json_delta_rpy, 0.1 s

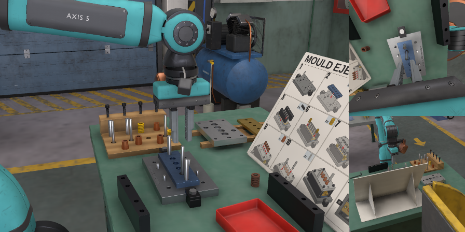R 388 -31 119, 0 -1 -100, -100 -1 0, 19. Camera 170 -744 431, 26 91 -34, 96 -27 -1

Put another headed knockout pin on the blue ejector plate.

{"arm": {"position": {"x": 2.4, "y": 20.5, "z": 5.3}}}
